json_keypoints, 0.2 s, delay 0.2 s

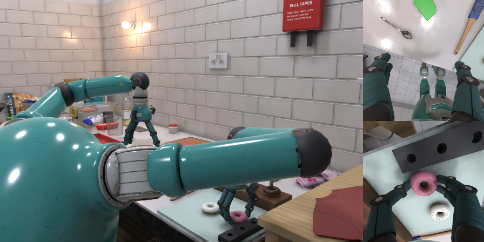R 450 -292 791, 1 2 -100, -87 50 0, 50, tips 0 -34 145, 12 33 147, -12 33 147. L 509 134 940, 0 0 -100, 0 -100 0, 126, tips 0 75 145, 12 -74 147, -12 -74 147. Base. Camera -360 -654 1246, 81 56 -19, 57 -82 -2
{"right": {"points": [449.5, -293.7, 911.3, 480.6, -309.2, 791.3, 420.1, -274.5, 791.4], "thumb": [0.0, -33.8, 145.1], "index": [11.5, 33.2, 146.8], "middle": [-11.5, 32.9, 146.6]}, "left": {"points": [508.7, 133.6, 1060.2, 508.7, 60.5, 940.3, 508.7, 206.6, 940.2], "thumb": [0.0, 75.1, 145.4], "index": [11.5, -74.0, 146.6], "middle": [-11.5, -74.0, 146.6]}, "base": [0.0, 0.0, 0.000]}

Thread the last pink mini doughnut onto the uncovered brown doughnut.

{"right": {"points": [449.8, -293.8, 939.4, 474.4, -305.6, 819.4, 426.8, -278.2, 819.5], "thumb": [0.0, -31.6, 144.6], "index": [11.5, 31.1, 146.6], "middle": [-11.5, 30.8, 146.4]}, "left": {"points": [508.7, 133.6, 1060.3, 508.7, 60.5, 940.3, 508.7, 206.6, 940.2]}}
